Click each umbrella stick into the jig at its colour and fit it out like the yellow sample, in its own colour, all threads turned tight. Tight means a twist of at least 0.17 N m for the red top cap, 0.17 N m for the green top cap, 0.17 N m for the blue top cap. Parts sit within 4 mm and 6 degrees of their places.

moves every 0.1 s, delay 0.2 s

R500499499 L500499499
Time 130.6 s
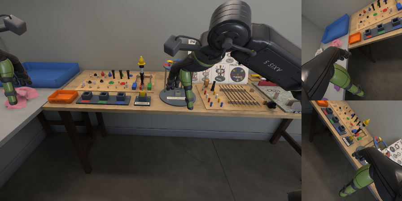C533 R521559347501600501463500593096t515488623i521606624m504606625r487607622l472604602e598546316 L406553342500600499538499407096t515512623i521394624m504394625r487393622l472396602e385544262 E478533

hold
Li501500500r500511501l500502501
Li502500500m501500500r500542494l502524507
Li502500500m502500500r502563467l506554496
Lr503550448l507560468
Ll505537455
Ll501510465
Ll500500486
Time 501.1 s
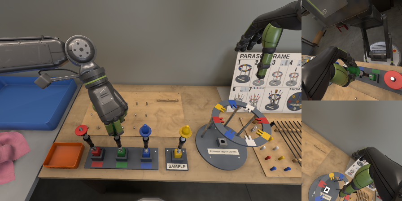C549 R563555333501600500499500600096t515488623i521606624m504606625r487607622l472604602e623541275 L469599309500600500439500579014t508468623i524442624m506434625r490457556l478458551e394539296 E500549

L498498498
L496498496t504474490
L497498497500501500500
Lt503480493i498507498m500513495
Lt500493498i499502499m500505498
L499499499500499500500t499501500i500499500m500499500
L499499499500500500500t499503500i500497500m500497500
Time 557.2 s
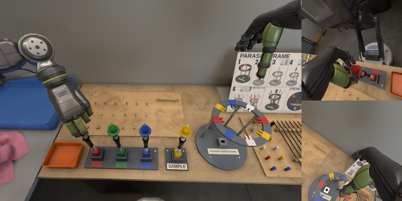C549 R563554333501600500499500600096t515488623i521606624m504606625r487607622l472604602e623540274 L444598309500600499437501578032t515477624i524430625m506430625r490458563l478460557e380540280 E500549

L499499499r500500501l501500501
L499499499r500501501
hold
Lr500501501
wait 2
L499500498500498501500t500495500i500505500m500505500
hold
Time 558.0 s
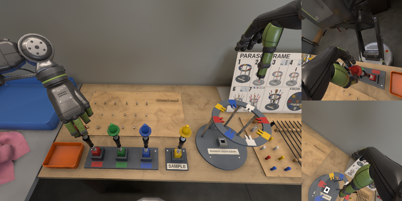C549 R563554333501600500499500600096t515488623i521606624m504606625r487607622l472604602e623540275 L444598309500600499437501578031t515476624i524430625m506430625r490460566l479461559e380540280 E500549

Lt500495500i500505500m501505500
L500499499501501500500t500496500i500505500m501505500
Lt500496500i500505500m500501500
L499499499500499500500t500501500i500505500
Lt500490497i499504499m499505498r500500499l500500499
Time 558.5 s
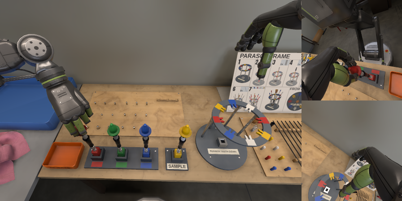C549 R563554333501600500499500600096t515488623i521606624m504606625r487607622l472604602e623540275 L444598309500600500436500577020t515471625i524437626m507435626r490460566l479461559e379540279 E500549

Lt501481494i498507497m500510496r500500497l500500497
Lt502479493i498508497m500510496
Li498509497m500511496r500500497l501499497
L501499498500501500500t502479493i498510497r500500497
L501499499500507500500m499512496l501499498
L500500499500515500500t502478492r500500497l500500498
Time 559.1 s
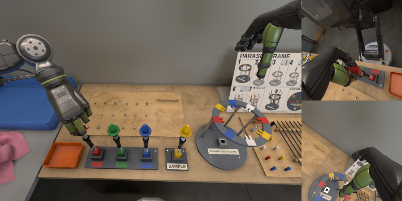C549 R563554333501600500499500600096t515488623i521606624m504606625r487607622l472604602e623540274 L444598309500600499436500576016t515469624i524439625m506436625r490460563l479460556e379540279 E500549

L500500500500519500500l500500498e511495514
L500500499500519500500t500477492i498511496m500511495r500499497l500500498
L500500499500517500500t499474490i498513495m500513494l500499498
L500500499500516500500t498471488i498515494m500513494r500499498
L500500499500513500500t497470487i498516494m500514494r500499499l500499499
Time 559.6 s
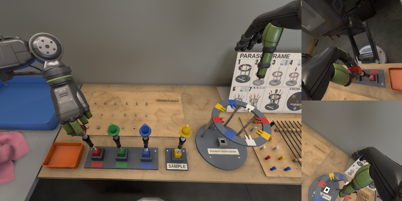C549 R563554333501600500499500600096t515488623i521606624m504606625r487607622l472604602e623540275 L444599309500600500456500590016t519469624i523438626m505438625r490460559l479459553e383539284 E500549

L500500499500509500500t495471487
L500500499500506500500r500499499
hold
L500499499500503500500t493472488r499499499l500500499
L499499499500503500500
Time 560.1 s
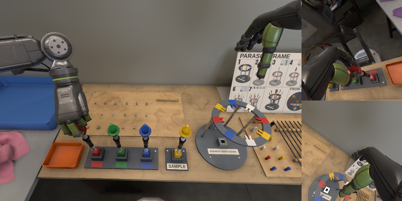C549 R563554333501600500499500600096t515488623i521606624m504606625r487607622l472604602e623540274 L444599309500600499475501597013t521467623i524439625m504438625r490458557l478458551e386539288 E500549

Lt492473488r500499500
hold
Lt491473488r500499500
hold
L500500499500502500500t490473488m502514493
L500499499500508500500
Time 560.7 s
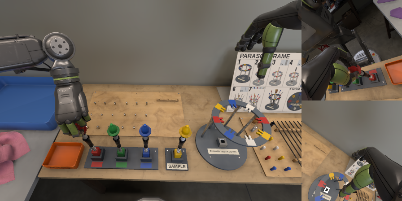C549 R563554333501600500499500600096t515488623i521606624m504606625r487607622l472604602e623540274 L444599309500600499478501598013t520467624i524439625m504438625r490457556l478458551e387539288 E500549

L500499499500515500500t489473488e510495509
L500499499500519500500
L500499499500519500500
L500499499500515500500
L499499499500499500500
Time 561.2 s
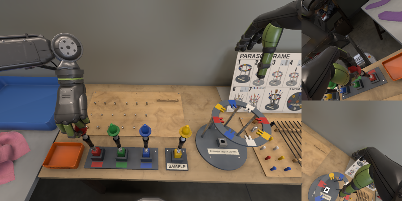C549 R563554333501600500499500600096t515488623i521606624m504606625r487607622l472604602e623540274 L444599309500600500499500600014t519468624i524439625m506437625r490457556l478458551e390538291 E500549

Lt489472487i497514494
hold
hold
hold
L502498499500489500500
L503497499500480500500t494479492i499510497m499512495
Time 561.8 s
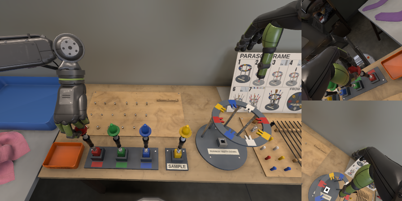C549 R563554333501600500499500600096t515488623i521606624m504606625r487607622l472604602e623540274 L444599309500600500501500600015t516468624i524440625m507437625r490457556l478458551e390538292 E500549

L502497498500486499500t498493498i500503499m500505498
L500497498500494499500t503501500i500499500m500500499e498497497
L501498498500481500500t503503500i499496500m500498499
L501498499500465500500t503504500i499494500m500496499
L500498499500471500500t501506500i499492500m500495499r500502503l501502504
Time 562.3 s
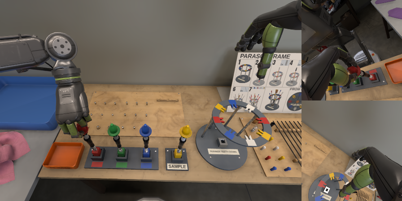C549 R563554333501600500499500600096t515488623i521606624m504606625r487607622l472604602e623540274 L445599309500600499480501598017t514470624i524440625m507435626r490457556l478458551e388539289 E500549

L499499499500488500500i500493500m500497500r500503504l500501503
L499499499500497500500t499503500i500496500r500502507l501502505
hold
Lr500501503l500500502
Lr500500502l500500502
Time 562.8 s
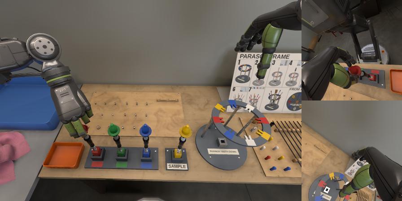C549 R563555333501600500499500600096t515488623i521606624m504606625r487607622l472604602e623540275 L445599309500600499446501584031t516476624i524430625m507430625r490460560l478460554e382540283 E500549

Lt500496500i500503500m500505500r500500503l500500503
L501500499501499500500
L501500499501498499500i500503501m500505500
L501499499500500499500t500497501i500503501m500505500
L500499499i500504500m500505500e502496501
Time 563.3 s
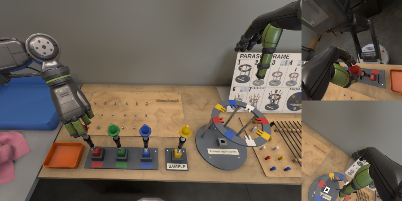C549 R563555333501600500499500600096t515488623i521606624m504606625r487607622l472604602e623540274 L445599309500600500446500584025t516473624i524432625m507434625r490460566l478461559e382541282 E500549

Lt499496500i500506500m499500500
L500500499501499500500t499501500i500506500
Li500505500
L500499499500499500500t500492498i500503499m500504499
Lt502480494i499506497m500509496r500500497l501500498
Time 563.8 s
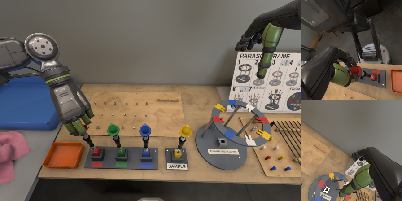C549 R563554333501600500499500600096t515488623i521606624m504606625r487607622l472604602e623540275 L445598309501600500445500584021t515473625i524438626m506435626r490460566l478461559e382539282 E500549

Lt502480494m500509497
L500499499t502480494i498508497m500509497r500500497l501499497
L500499499500503500500t502478493i498510497m500511496r500500497
L500499498500510500500t502477492r500500497l500500498
L500500498500516501500r500500497l500500498
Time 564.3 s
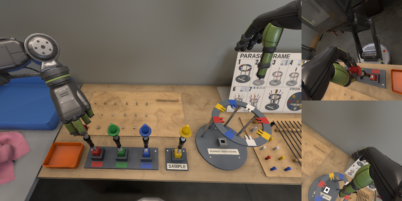C549 R563554333501600500499500600096t515488623i521606624m504606625r487607622l472604602e623540274 L445598309501600500445501584017t515470624i524438625m506437625r490460563l479460556e382539282 E500549

L500500499500518501500i498511496r500500497l500500498
L500500499500519500500t500475491i498513495m499512495l500499498
L499500499500518500500t499472489i498515494m499513494r500499497l500499498
L499500499500515500500t498469487i497516494m500513494l500499498e509496509
L500500499500511500500l500499498
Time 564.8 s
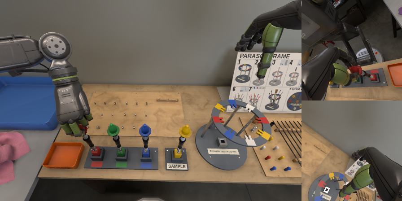C549 R563554333501600500499500600096t515488623i521606624m504606625r487607622l472604602e623540274 L445599309500600500472501596016t520469624i524438625m506439625r490460559l478459553e385539287 E500549

L500500499500508500500t496470487r500499499
L500500499500505500500
L499500499500503500500t494471487r500499499
L499500499500503500500
Lt492471488r499498499
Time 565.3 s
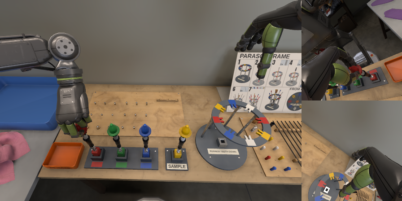C549 R563554333501600500499500600096t515488623i521606624m504606625r487607622l472604602e623540274 L445599309500600499488501599014t522468624i523438625m506439625r490458557l478458551e388538290 E500549

hold
hold
L499500498501505500500t491471488
L499500498500508500500
L500500499500507500500t489471488
L500500499500505500500
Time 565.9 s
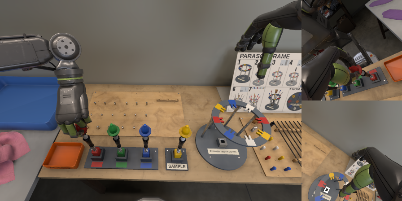C549 R563554333501600500499500600096t515488623i521606624m504606625r487607622l472604602e623540274 L445599309500600500492500600014t522468624i523438625m506440625r490457556l478458551e389538291 E500549

L500500498500504500500
L499500498500503500500t487471487m500511495
hold
hold
L501499499500494500500t485471487
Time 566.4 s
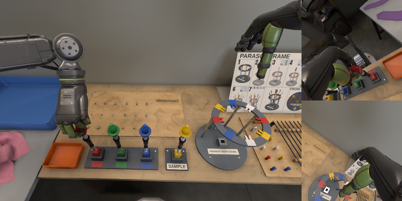C549 R563554333501600500499500600096t515488623i521606624m504606625r487607622l472604602e623540274 L445599309500600500499500600014t522468624i523438625m506440624r490457556l478458551e390538292 E500549

L502499499500485500500
L501499499500482500500e493498492
L500499499500482500500
L500499499500485500500
L501499500500490500500t489472487i499515494m500515493
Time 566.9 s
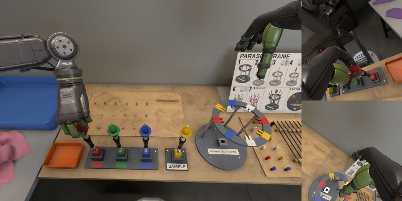C549 R563554333501600500499500600096t515488623i521606624m504606625r487607622l472604602e623540274 L445599309500600500481500598015t518468624i523438625m506438625r490457556l478458551e388538289 E500549

L501499500500495500500
hold
Lt493472488i497511496
hold
hold
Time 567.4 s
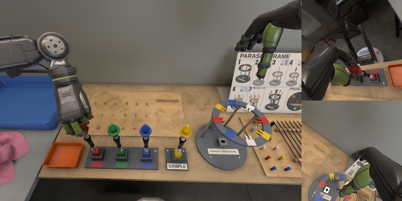C549 R563554333501600500499500600096t515488623i521606624m504606625r487607622l472604602e623540275 L445599309500600500464500593015t513468624i525440624m506437625r490457556l478458551e385539287 E500549

L499498498
L498498498
hold
Lt496478492i498509497m500513495
Lt498492498i499503499m500505498
L499498499500500500500t500501500i500499500m500499500
Lt500503500i500497500m500497500
L500499499500501500500t499504500i500495500m500495500
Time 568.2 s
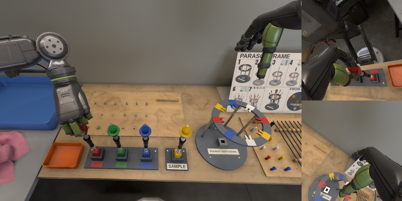C549 R563554333501600500499500600096t515488623i521606624m504606625r487607622l472604602e623540274 L445599309500600500465500593016t514469624i525440625m506436626r490457556l478458551e385539286 E500549

L500499499500502500500t500508499i500490500m500492499r500502504l500502504
Lt501506500i499493501m500495500r500501503l500501503
Lt501503500m500498500r500502507l501502505
Lt501500500m500501500r500501504l501500503
L500497499r500500504l500500503
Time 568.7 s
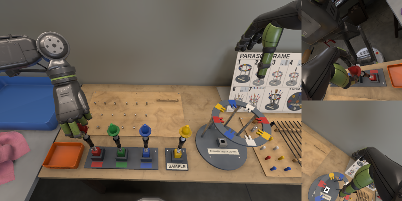C549 R563554333501600500499500600096t515488623i521606624m504606625r487607622l472604602e623540274 L444598309500600499466501594033t514477624i524430625m506428625r490458559l478460554e385539286 E500549

L500487499r500500502l500500502
L500475499t501506500i500494500m500494500r500500502
L498469498t500509500i500491500m501492500r500500502l501500501
L493469497r500500502l501500501e497488492
L481473493t500504500m500497500r500501501e491492485
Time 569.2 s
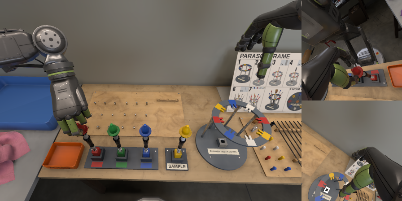C549 R563554333501600500499500600096t515488623i521606624m504606625r487607622l472604602e623540274 L444593309500600499466501594035t515478624i524428626m506428625r490459564l478460558e385537286 E500549

L470477490r500501501l500501501e484497477
L467482489e484502477
L471486490500500500500e487503480
L483491494
hold
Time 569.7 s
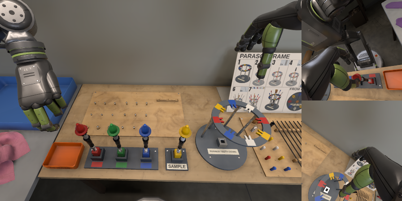C549 R563554333501600500499500600096t515488623i521606624m504606625r487607622l472604602e623540274 L434580306501600500466501594050t515486624i524421626m506421625r490460566l478461559e379535277 E500549

hold
hold
hold
hold
hold
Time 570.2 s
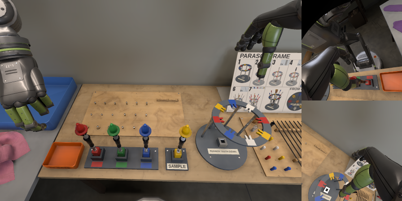C549 R563554333501600500499500600096t515488623i521606624m504606625r487607622l472604602e623540275 L429578304501600500466501594050t515486624i524421626m506421625r490460566l478461559e377535274 E500549

hold
hold
hold
hold
hold
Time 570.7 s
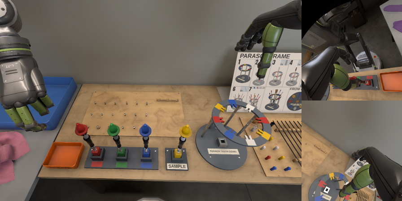C549 R563554333501600500499500600096t515488623i521606624m504606625r487607622l472604602e623540275 L429578304500600500466501594050t515486624i524421626m506421625r490460566l478461559e378535274 E500549

hold
hold
hold
hold
hold
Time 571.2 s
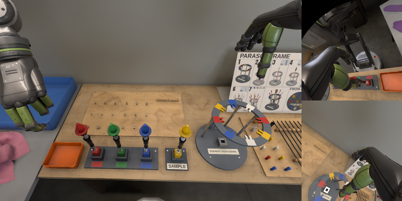C549 R563554333501600500499500600096t515488623i521606624m504606625r487607622l472604602e623540275 L429578304500600500466501594050t515486624i524421626m506421625r490460566l478461559e378535274 E500549

done
